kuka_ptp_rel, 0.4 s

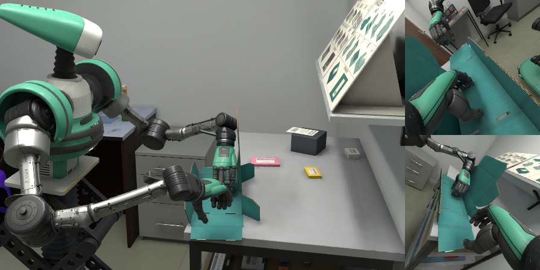R joints 31 50 -18 100 97 -66 -50, 508 -194 77, 15 31 -94, 37 86 35, 41, tips 15 19 125, 21 75 125, 4 75 125, -12 76 122, -28 77 109. L joints 42 25 -28 90 70 -90 -53, 495 93 17, -1 -1 -100, -5 100 -1, 63, tips 16 -8 124, 21 -86 125, 5 -86 125, -12 -86 121, -28 -88 109. Torso joints 258. Base. Camera 667 -1267 636, -16 94 -30, 99 16 -1

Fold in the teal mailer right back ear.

R: PTP_REL {A1 17.11, A2 -12.32, A3 -7.71, A4 -23.39, A5 -1.33, A6 -8.48, A7 -11.37}
R: GRIP(41.3)
L: GRIP(62.3)
L: SET_middle({middle_x 0.0, middle_y 1.9, middle_z -0.3})
